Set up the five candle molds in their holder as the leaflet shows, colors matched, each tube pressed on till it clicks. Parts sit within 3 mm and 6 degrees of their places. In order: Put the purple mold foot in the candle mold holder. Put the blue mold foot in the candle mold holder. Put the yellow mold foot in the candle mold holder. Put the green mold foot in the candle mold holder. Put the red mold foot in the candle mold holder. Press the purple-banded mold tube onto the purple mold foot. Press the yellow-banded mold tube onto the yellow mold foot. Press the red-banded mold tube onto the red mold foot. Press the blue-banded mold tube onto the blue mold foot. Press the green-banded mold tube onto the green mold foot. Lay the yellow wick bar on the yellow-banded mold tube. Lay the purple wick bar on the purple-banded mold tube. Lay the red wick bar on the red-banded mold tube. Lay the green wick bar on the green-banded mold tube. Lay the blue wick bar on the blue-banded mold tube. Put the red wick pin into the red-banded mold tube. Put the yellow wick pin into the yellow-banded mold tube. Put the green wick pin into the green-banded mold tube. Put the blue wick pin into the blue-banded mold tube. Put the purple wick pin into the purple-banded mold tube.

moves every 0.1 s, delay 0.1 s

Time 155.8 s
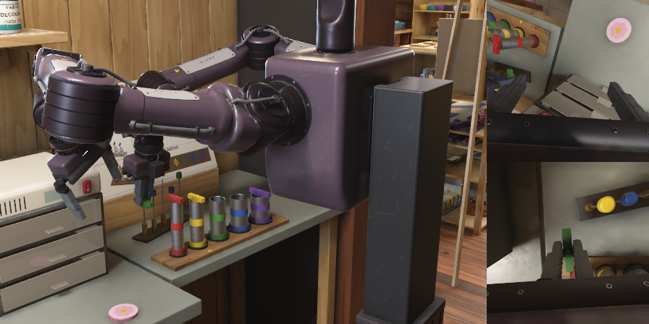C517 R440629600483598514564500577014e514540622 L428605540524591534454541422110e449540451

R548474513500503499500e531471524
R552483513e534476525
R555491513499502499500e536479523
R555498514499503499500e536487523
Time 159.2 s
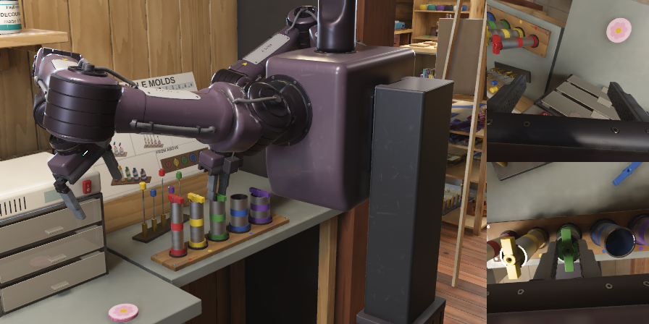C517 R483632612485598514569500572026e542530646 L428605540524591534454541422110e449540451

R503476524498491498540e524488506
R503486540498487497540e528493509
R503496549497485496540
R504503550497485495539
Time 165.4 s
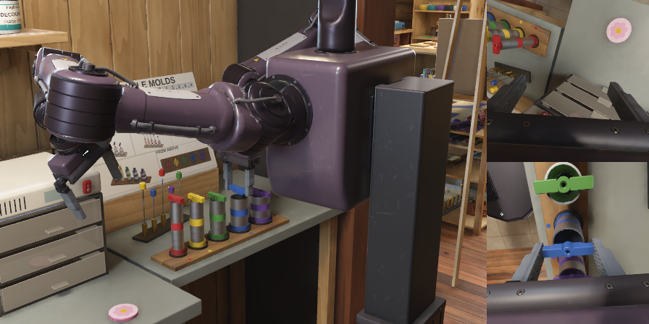C517 R497634624500600500428500569063e558531653 L429605540524591534454541422110e449540451

R501506500
R502506500
R502505500
hold
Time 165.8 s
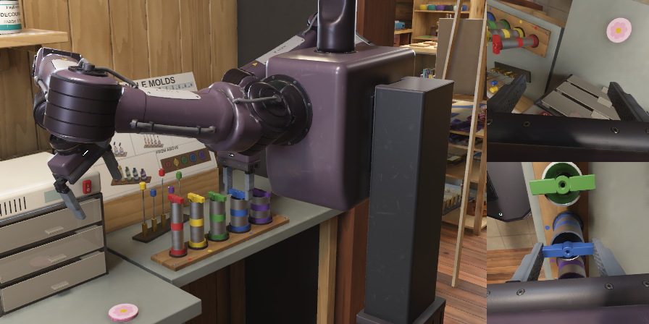C517 R497637624500600500428500569063e557532653 L428605540524591534454541422110e449540451

hold
hold
R501500500501500500512
hold
R502500500500500500500
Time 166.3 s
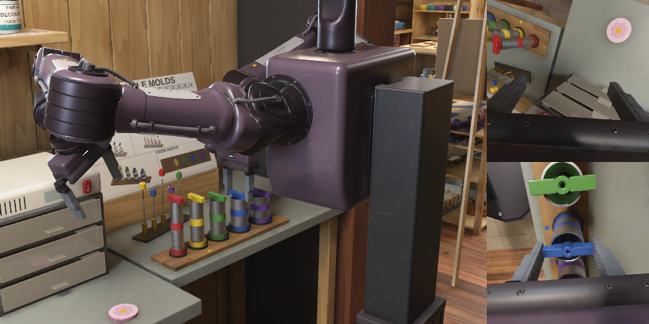C517 R497637624500600500428500569063e556533653 L429605540524591534454541422110e449540451

hold
hold
hold
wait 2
R499487501500500500460
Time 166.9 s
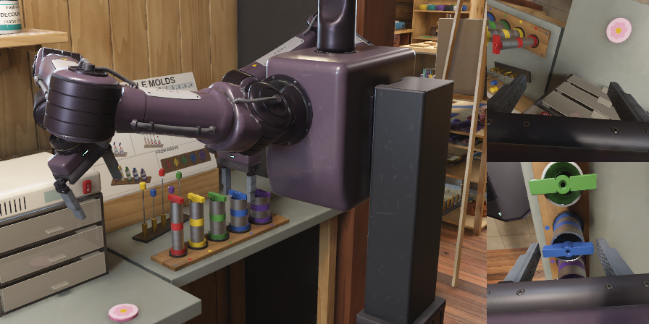C517 R497637624500600500428500569075e556533653 L428605540524591534454541422110e449540451

R495474501500500500460e501485495
R484470502500500500460
R471472504
R462476506500500500466
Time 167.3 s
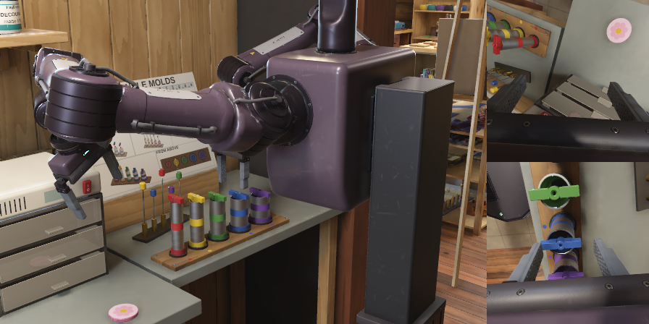C517 R492627625500600500428500569061e556528651 L429605540524591534454541422110e449540451

R458479507
R458482508
R457484508
R457486507
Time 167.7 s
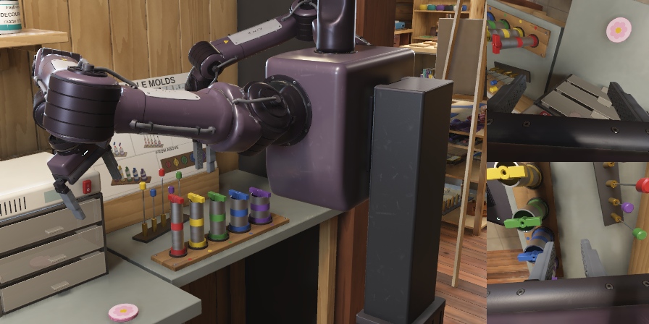C517 R473619629501600500428500569034e544525645 L428605540524591534454541422110e449540451

R458487507
R459489507
R462493507
R471500505500501501500
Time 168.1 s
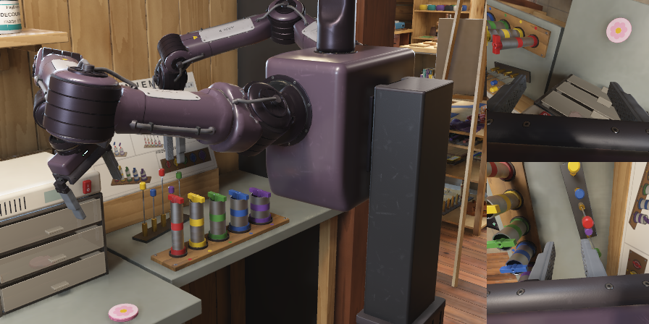C517 R454613631501600500428501569034e529525634 L428605540524591534454541422110e449540451

R481505504
R492503503
R500501501
hold
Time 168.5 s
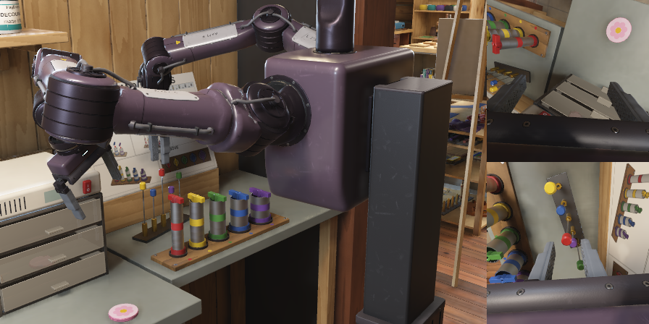C517 R446615633500600500428501570034e521529626 L428605540524591534454541422110e449540451

hold
R503509500
R504518501
R504521501
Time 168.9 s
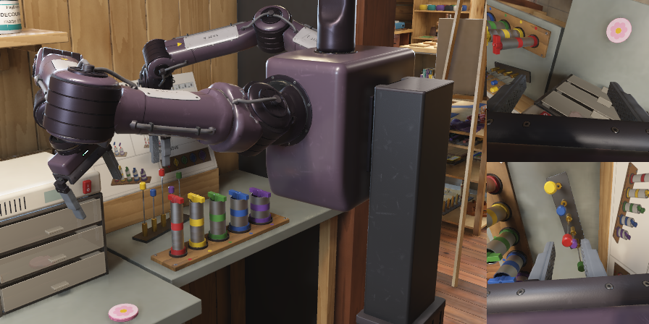C517 R447618633500600500428500570034e521530627 L429605540524591534454541422110e449540451

R503518501
R503510500
hold
hold
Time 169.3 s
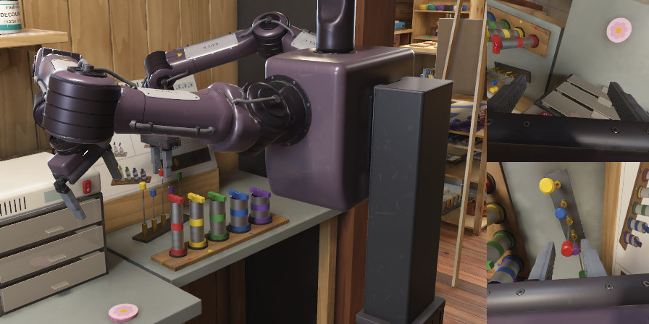C517 R447624633500600500428500570034e520533629 L428605540524591534454541422110e449540451

hold
hold
R502500500500500500466
R502500500
hold
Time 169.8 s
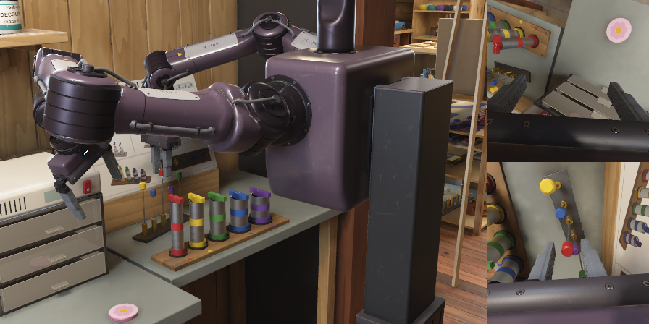C517 R447624633500600500428500570034e520533629 L428605540524591534454541422110e449540451

R502499500
hold
hold
hold
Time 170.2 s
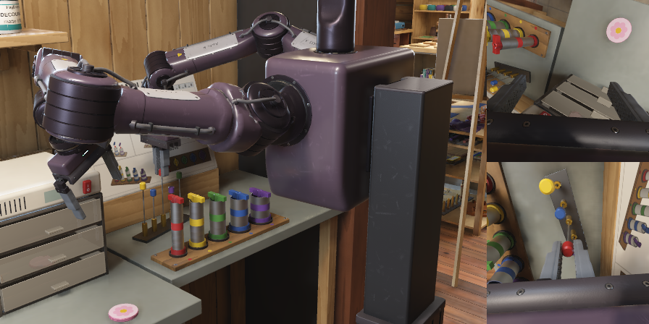C517 R447624633500600500428500570015e520533628 L428605540524591534454541422110e449540451

hold
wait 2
R503499499
hold
hold
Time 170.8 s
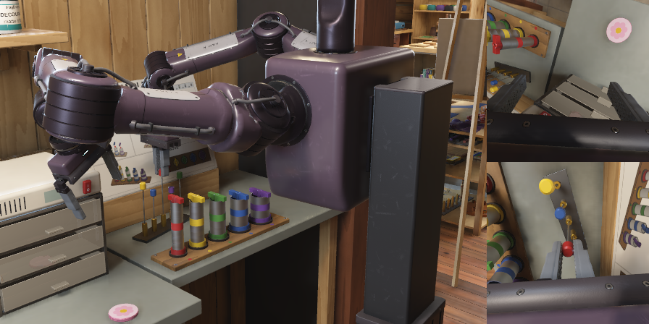C517 R447624633500600500428500570015e520533629 L428605540524591534454541422110e449540451

R503483499
R503466499
R504454496
R506450491
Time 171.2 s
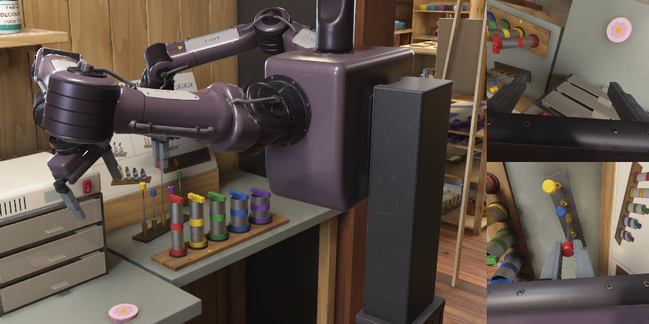C517 R447617633500600500428500570015e522529628 L428605540524591534454541422110e449540451

R510452481e508469486
R515458470e512467486
R518465462e514469487
R519471457500500500500e513474488
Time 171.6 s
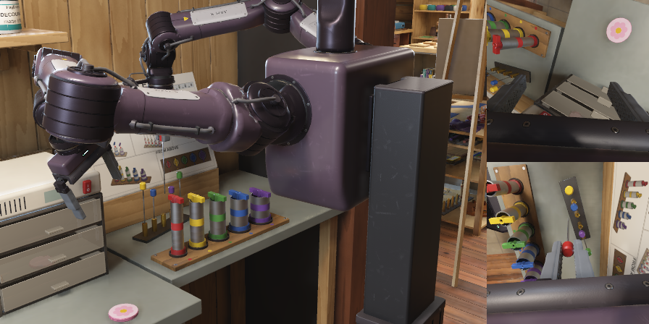C517 R450596624500600500428500570015e527516624 L428605540524591534454541422110e449540451

R518476454e511477485
R516479452e507482484
R514482451e504485482
R512486453e502487481
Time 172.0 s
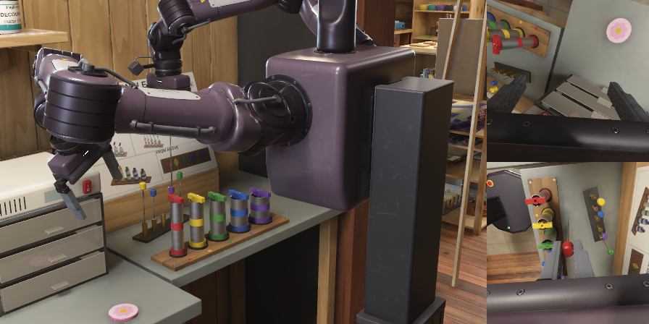C517 R457585604500600501428499570015e533505618 L429605540524591534454541422110e449540451

R510494462
R507501474
R504503488
hold
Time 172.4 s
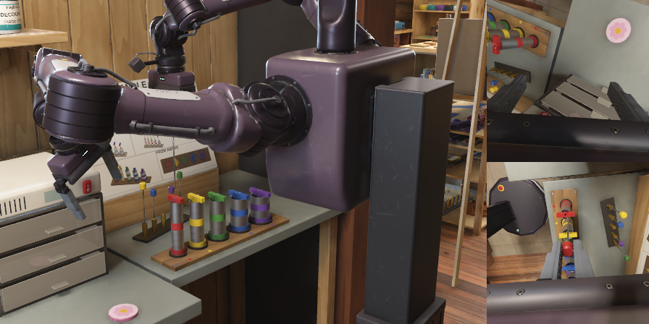C517 R461582588500600501428499570015e534501613 L428605540524591534454541422110e449540451

R502500500
hold
hold
R502502500
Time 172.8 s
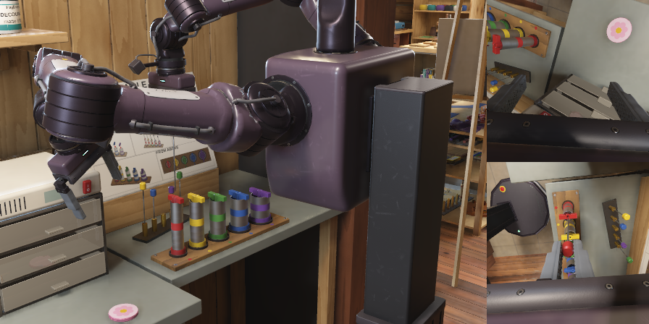C517 R461583587500600500428500570015e534501613 L428605540524591533454541422110e449540451

R502504500
R501505501499500499500
R501506501
R502506500
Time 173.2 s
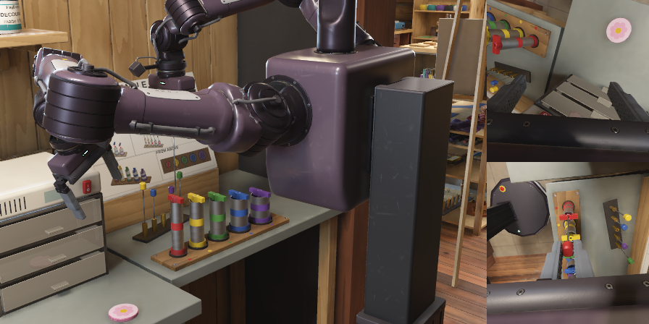C517 R461584587501600500428501570015e533502614 L428605540524591534454541422110e449540451

R502505500
R502505500
R502506500
R502512500
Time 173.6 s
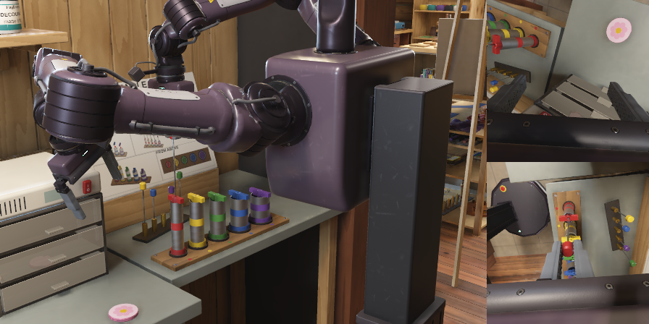C517 R461587587501600499428501569015e532503615 L428605540524591534454541422110e449540451

R502519500
R502525500
R502528501
R502528501
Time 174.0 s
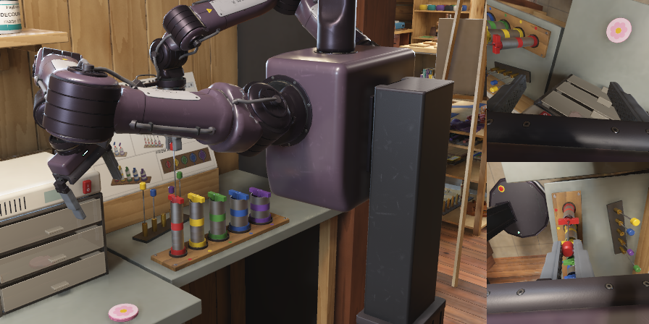C517 R461595587501600500428501569015e529507617 L428605540524591534454541422110e449540451

R502528500
R502528500
R502527500
R502524500
